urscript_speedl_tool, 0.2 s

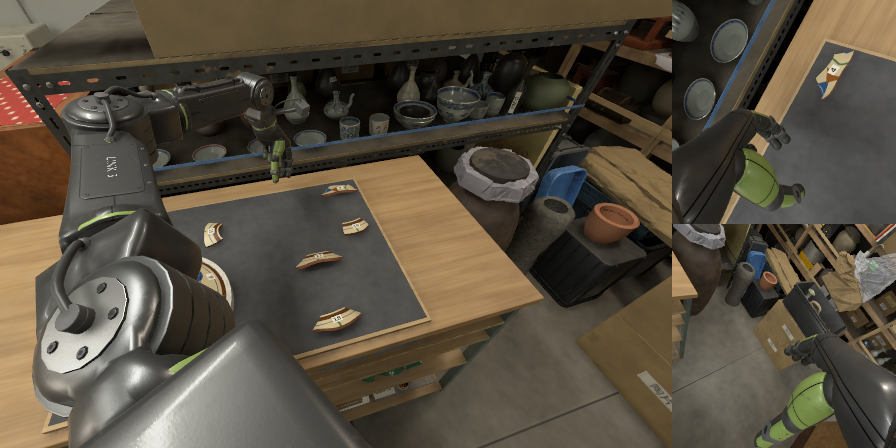R 470 229 -114, 0 100 0, 71 0 70, 96, tips 15 -12 123, 21 106 124, 4 106 125, -13 107 122, -28 104 102. L -148 461 630, -4 91 -42, -18 -42 -89, 54, tips 15 -12 125, 24 -81 126, 6 -81 126, -10 -40 66, -21 -39 59. Base. Head 46 46. Camera 592, 0 72 70, 100 0 0

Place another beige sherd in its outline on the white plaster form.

speedl(in_tool([0.004, -0.003, -0.002, 0.00, 0.00, 0.00]), a=5) # right
rq_move(0) # right
set_thumb([0.000, 0.000, 0.000]) # right
set_index([0.000, 0.000, 0.000]) # right
set_middle([0.000, 0.000, 0.000]) # right
set_ring([0.000, 0.000, 0.000]) # right
set_little([0.000, 0.000, 0.000]) # right
speedl(in_tool([0.017, -0.020, -0.001, 0.04, 0.03, -0.08]), a=5) # left
rq_move(118) # left
set_thumb([-0.001, -0.012, 0.000]) # left
set_index([0.000, 0.006, 0.000]) # left
set_middle([0.000, 0.010, 0.000]) # left
set_ring([0.000, 0.000, 0.000]) # left
set_little([0.000, 0.000, 0.000]) # left
set_base([0.000, 0.000, 0.00])
set_head([0.00, 0.00])
